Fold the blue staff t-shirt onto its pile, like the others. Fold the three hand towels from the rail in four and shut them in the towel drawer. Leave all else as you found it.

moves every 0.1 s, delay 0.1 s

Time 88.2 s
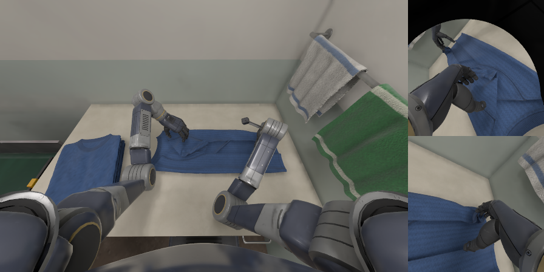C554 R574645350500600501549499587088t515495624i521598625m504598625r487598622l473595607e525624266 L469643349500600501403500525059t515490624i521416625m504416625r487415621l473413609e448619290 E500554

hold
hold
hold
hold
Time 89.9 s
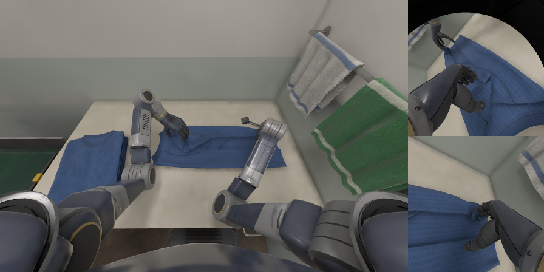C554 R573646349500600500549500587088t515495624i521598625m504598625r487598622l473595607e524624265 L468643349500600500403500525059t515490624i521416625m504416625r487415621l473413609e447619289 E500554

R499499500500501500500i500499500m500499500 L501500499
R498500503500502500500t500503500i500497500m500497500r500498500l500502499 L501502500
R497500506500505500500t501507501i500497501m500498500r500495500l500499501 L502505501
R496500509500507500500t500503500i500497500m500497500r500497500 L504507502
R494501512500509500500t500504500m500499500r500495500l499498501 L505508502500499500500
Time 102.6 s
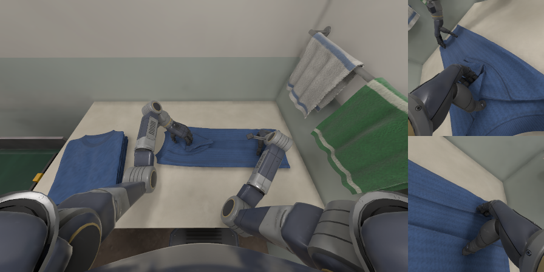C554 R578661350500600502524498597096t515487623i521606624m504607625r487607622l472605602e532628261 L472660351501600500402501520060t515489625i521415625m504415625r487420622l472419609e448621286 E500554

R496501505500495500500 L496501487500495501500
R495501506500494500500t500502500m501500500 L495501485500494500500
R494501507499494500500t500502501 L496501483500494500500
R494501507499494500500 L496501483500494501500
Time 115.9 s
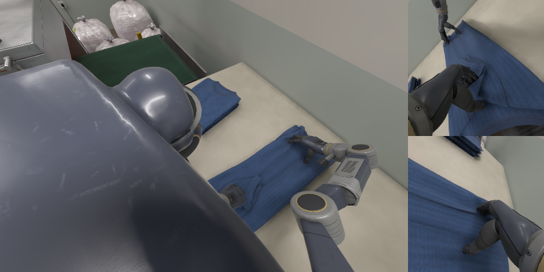C561 R632659299500600502481498598096t516491623i521606624m504606625r487607622l472605602e574600238 L536658255500600500405500469060t515489625i521415625m504415625r487421622l472419609e435584248 E567561

E589509
E556506
hold
hold
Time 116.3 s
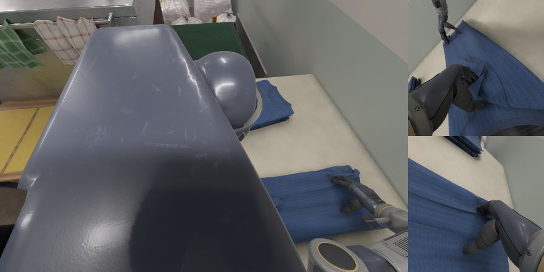C563 R646658256501600502512498599096t516491623i521606624m504606625r487607622l472605602e572599216 L541658245500600500400500500060t515489625i521415625m504415625r487421622l472419609e443584269 E585563

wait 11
Rm500499500
hold
hold
hold
hold
Rm500500501
hold
hold
hold
hold
hold
hold
hold
hold
Rm499500500
E495499
E477499
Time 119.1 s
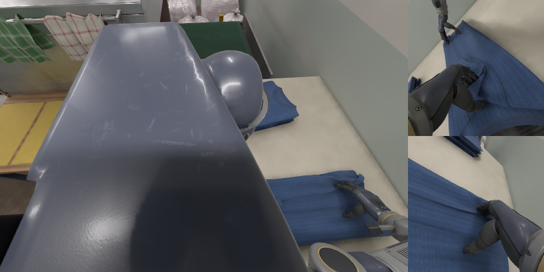C563 R646658255501600502513498599096t515491623i521606624m504606626r487607622l472605602e572599216 L541658245500600500400500500060t515489625i521415625m504415625r487421622l472419609e444584269 E586563

Rm500500499 E450498
E419497
E390496
E367496
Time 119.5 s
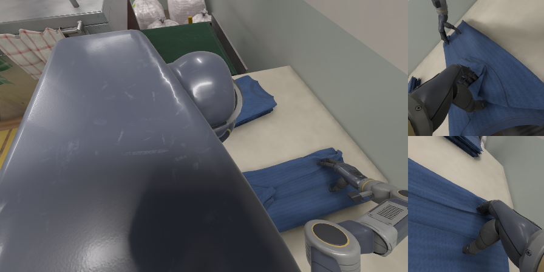C562 R634659296500600502483498598096t515491623i521606624m504606625r487607622l472605602e574599237 L536658255500600500404500471060t515489625i521415625m504415625r487421622l472419609e436584250 E568562

Rm500500501 E352495
E345495
E349495
E361495
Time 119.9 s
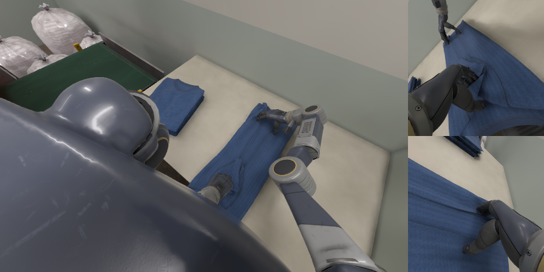C561 R567659363498600502426498567096t516491623i521606624m504606625r487607622l472605602e557600279 L516658270500600500442500418060t515489625i521415625m504415625r487421622l472419609e440584204 E531561

E382496
E410497
E443498
hold
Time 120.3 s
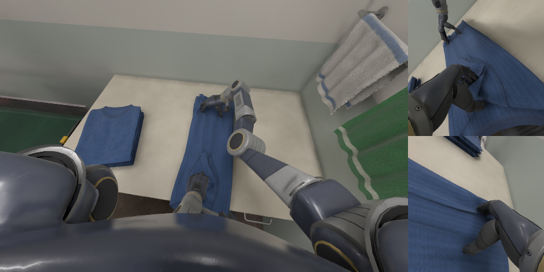C560 R506659378498600501404498529096t516491623i521606624m504606625r487607622l472605602e533600298 L499658272500600500483500401060t515489625i521415625m504415625r487421622l472419609e459584180 E505560

hold
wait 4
Rm501499500
hold
Le497503501
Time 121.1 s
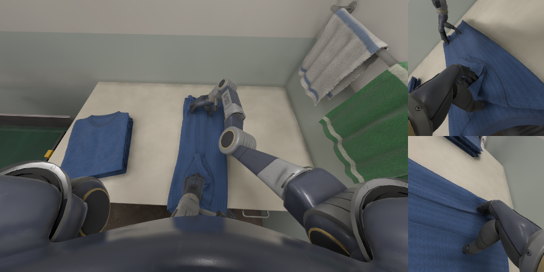C560 R500659378498600501403498525096t516491623i521606624m504606625r487607622l472605602e530600299 L497658272500600500487500401060t515489625i521415625m504415625r487421622l472419609e461584178 E503560

R500501498 L500501497e494504501
R500501496 L501501495500499500500e492503500
R500500494 L501501494e492502500
R501501492 L501501493499499500500e492501500
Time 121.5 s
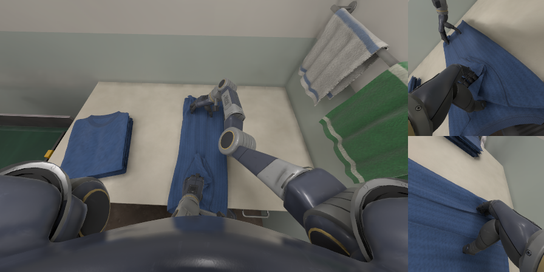C560 R500659377498600501403498525096t515491623i522606624m504606625r487607622l472605602e529601297 L498658271500600501488501401060t515489625i521415625m504414625r487421622l472419609e458585178 E503560

R501501492 L500501492499498500500e493500500
R500500493 L501501492e492500499
R500501493m500500501 L501501492500499501500e492501500
R501501493 L500501492500498501500e491502501
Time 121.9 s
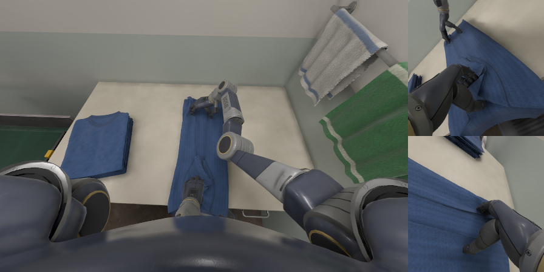C560 R500659374498600501403498525096t515491623i522606624m504606625r487607622l472605602e528604295 L498658268500600501490501401060t515489625i521415625m504414625r487421622l472419609e454585178 E503560

R501501493m499499500 L500501493e491502501
R500501493 L501501494499499500500e492503500
R500501495 L501501495e492505501
Le494505502
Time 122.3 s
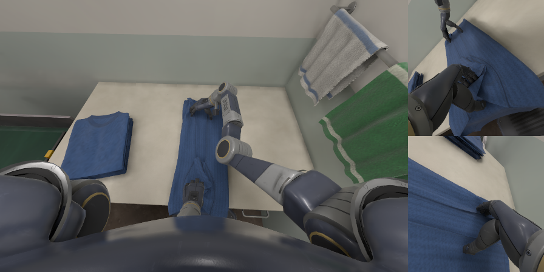C560 R500659372498600501403498525096t515491623i522606624m503607625r487607622l472605602e527605293 L498659266500600501492501400060t515489625i521415625m504414625r487421622l472419609e450586178 E503560

L500501498
Rm501499501
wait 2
Rt501501500
R501500498 L500500498t500501500r500499500l500499500
R501499498 L500498498t500504500i500498500m500499500r500494500l500495500e495504502
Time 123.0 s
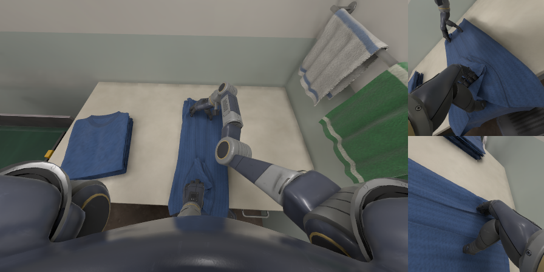C560 R500659372498600501403498525096t515492623i522606624m504607626r487607622l472605602e527605293 L498659266500600500492500400060t515489625i521415625m504414625r487421622l472419609e450587178 E503560

R500496499 L500495499t500507500i500495500m500496500r500490500l500490499e491507503
R500492499m500499500 L500492500t500507500i500495500m500495500r500490500l500490499e491506502
R500488499t500498501 L500488500500501500500i500496500m500496500r500493500e489507504
R501485499t499496500 L500484500500502500500e486508505
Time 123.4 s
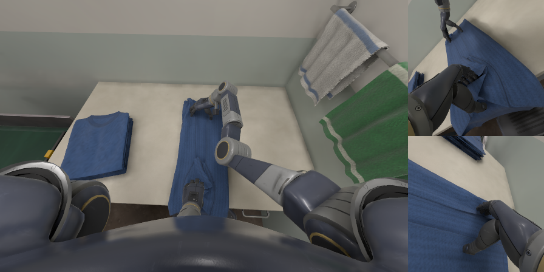C560 R500657371498600501403498525096t516492623i522606624m504606626r487607622l472605602e526605292 L498656265500600500492500400072t515496625i521410625m504410625r487410622l472407608e445589180 E503560

R500484499m500501500 L500483500500502500500t500501500r500498500l500499499e485510506
R500485500 L500484500500502500500l500498499e486513509
R501487499t500499500 L500485500500503500500t500501500i500499500m500499500l500497499e487512509
R501488499 L500486501e491510507
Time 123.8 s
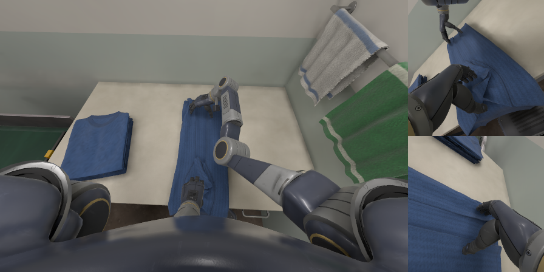C560 R500651372498600501403498525096t515488623i522606624m504606626r487607622l472605602e525604293 L498649266500600500488500401075t515498625i521409625m504409625r487408622l473410609e439594183 E503560

R500490499500501500500t500501501i500499501m500499500r501499500l500499501 L499487501500502500500e493508506
R501492500500503500500 L498488502501503500500e493508507
R503493500500506500500t500503501i499497501m500497499r500497500l500498501 L496489507501504500500t500499500i500501500m500501500r500501500l500501500e492512510
R506494500500508500500 L491489514501504500500t500492500i500505500m500503500e491518515
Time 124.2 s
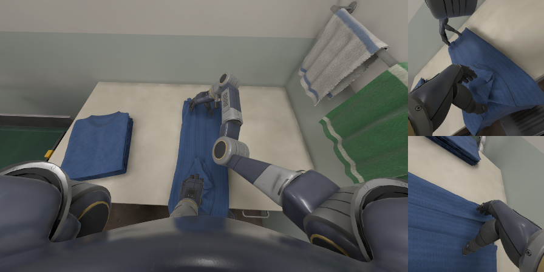C560 R500646372498600501404498528096t515489623i521605624m504605626r488606622l472603603e524604292 L497643267500600501484501401076t515499625i521408625m504408625r487408622l472406608e435598187 E503560

R510495501499509500500t500502501i500497501m500501500r500496500l500498501 L487490521501504500500t500499500i500501500m500501500r500502500l500502501e494521517
R514495502499510500500t500507502i500495502m500499501r500498500 L484490528502505500500t500490500i500505500m500504500
R516495502500510499500t500503500i500496500m500495500r500498500l500501500e498502497 L481490533502505500500t500500499i500501500m500502500r500503500l500502501
R518495503500510499500t500507502i500496501m500497500r500498500l500498501 L480490537502504499500t500496500i500503500r500502500
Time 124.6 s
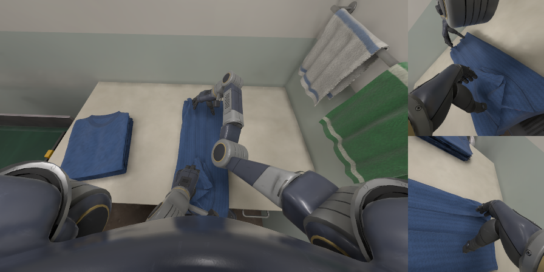C560 R505644373499600500409499541093t515494625i521600626m504604626r488602622l472601604e524606290 L491639278501600503477503403065t515491625i521412625m504411625r487410622l472408608e435607194 E503560

R519495503500510500500t500513502i500495501m500497500r500496500l500496502 L480491540502504499500t500503500i500501500m500501500r500502500l500502501
R520496504500510500500t500501499i500503498m500496500 L481492542501505500500
R520497505500510500500t500498498m500495500r500496500l500498501 L484494542501505500500t500498500r500502500l500502500
R520497505500510500500t500496498m500496500r500497500 L488495541502505500500t500492500i500503500m500501500
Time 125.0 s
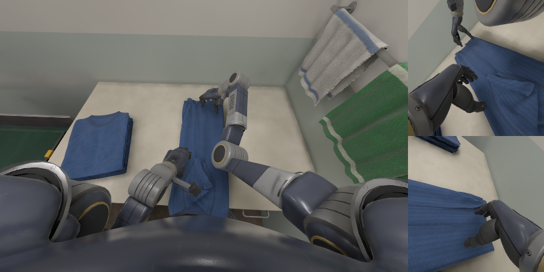C560 R513643375499600500416499555079t515501626i521593628m504598625r488598622l472596607e525607290 L482635297502600505471505405065t515493625i521414625m504412625r487412622l472411609e445622209 E503560

R518497504500510499500t500500499i500500498m499500500 L493496538502504500500t500498500i500501500r500502500l500501500
R515497504500510499500t500509501i500504499m500497500r500498500 L497498535501503500500t500492500i500506500m500504500
R512498505500509500500t499504500i500506498m500497500r500497500l500497501 L500499533500502500500t500503500i501500500m500502500r500502500l500501500
R510498505500509500500i500498499m500495500r500496500 L501500532500502500500i500499500
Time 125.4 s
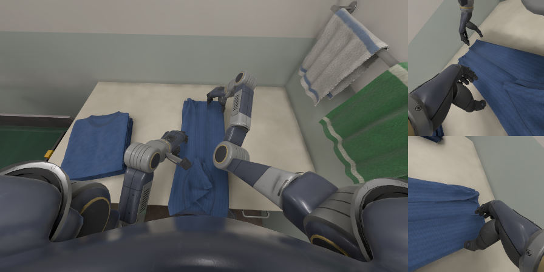C560 R521642377500600500426500567077t515503625i521597626m504595625r488595622l472595607e526607289 L479634314502600506465506407055t515486625i521418626m504415625r487414622l472412609e449631230 E503560

R507498505500509500500t500499500m500499500r500498500l500499500 L501500532i500498500m500501500l500501500
R504499505500507500500t500509500i500497501m500498500r500498500l500499500 L502500532500501500500
R502500505500505500500t500502500i501500500m500497500r500497500l500498501 L502500532499501500500t500497500i500501500r500501500l500501500
R502500505500504499500i501498499m500496500r500497500 L501501533500501500500t500492500i500503500m500501500
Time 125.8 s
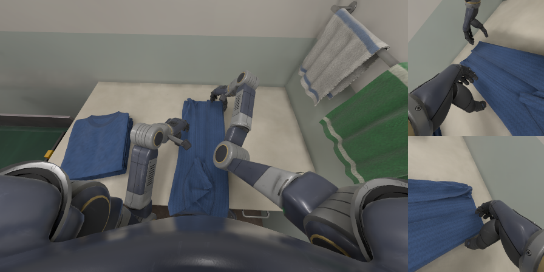C560 R523642380499600500435500576070t515508625i521594626m504591625r488591622l472592608e526607290 L479634328502600505463505407060t515490625i521416626m504416625r487415622l472413609e451633247 E503560

R502500505500504499500t500498500i500493499m500496500r500497500l500497501 L501501533500502500500t500499500i500501500r500501500
R502500505500504500500t500507500i500502500m500499500r500499500l500499500 L502501532
R503500505501505500500t500501500i500498500m500498500r500498500l500498500 L502501532500501501500m500501500r500501500l500501500
R503500506501505500500t500502500i500497500r500498500 L502502532500501501500
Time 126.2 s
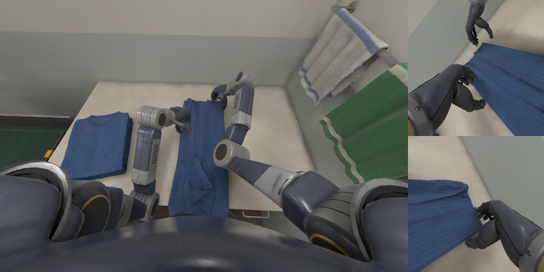C560 R524642382500600500440500580065t515510625i521592626m504588625r488588622l472590609e526606290 L480635343502600504461504408056t515488625i521417626m504417625r487416622l472414609e451631261 E503560

R502501505500504500500t501509500i500491500m500496500r500497500l500498500e498495504 L502503532500501500500t500498500i500501500r500501500l500501500
R502502506500505500500t500499500i500497500m500498500 L501503533500501500500t500493500i500504500m500502500
R501502506500505500500t500498500i500497500m500498500r500498500l500498500 L501503533500502500500t500498500i500501500m500501500r500501500l500501500
R502501507500504500500 L502504533t500502500m500501500
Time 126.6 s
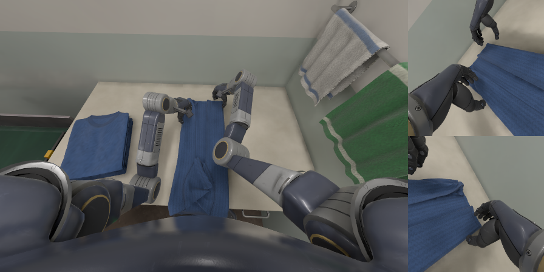C560 R525643385500600500446500584058t515512625i521585626m504584625r488585622l472587609e525605291 L480636358501600503459503409051t515485625i521419626m504418625r487417622l472416609e451628274 E503560

R502502506500504500500t500501500i500501500r500498500l500498500 L502505533500501500500t500503500i500499500m500501500r500501500
R502503506501505500500t500509499i500498499m500498499 L502506532500501500500r500501500
R501503506500505500500t500500499i500500499m500499500r500498500l500498500 L502506532500501501500i500501500r500502500l500501500
R501503507500505500500t500509499i500493500m500496500 L502507533500501501500r500501500
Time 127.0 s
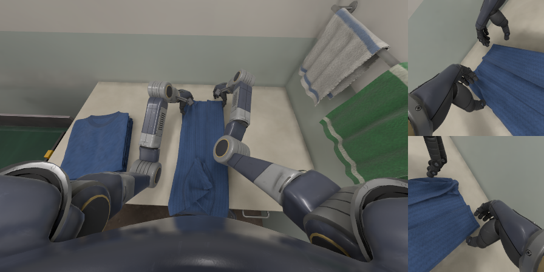C560 R526644389500600500452500588053t515515624i521583625m504583625r488583622l472585609e526604293 L481639373501600501457501410053t515487625i521419626m504419626r488418622l472416609e451623285 E503560

R501503507500504500500t500498500i500497500m500498500r500498500l500498500 L501507533500501500500t500497500i500502500m500501500r500501500
R501503507501504500500t500503500m500499500 L501508533500502500500t501493499i500503499m500502499
R501503507501504500500t500497500i500499500m500499500r500498500 L501508530t500498500i500501500m500501500r500501500l500501500
R501503505500503500500 L501507524t500502500
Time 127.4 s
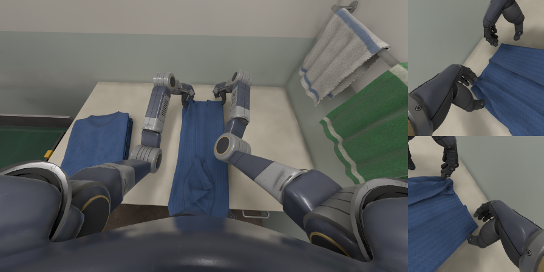C560 R526646392500600500458500591049t515516624i521580625m504581625r488581622l472582609e526602294 L481643388500600500455500411047t515483624i521422625m504421625r488419622l472417609e452615295 E503560

R501502503500503500500 L501505517
R500501501 L501503510500501500500
R500500500i500501500 L501501504
L501500501
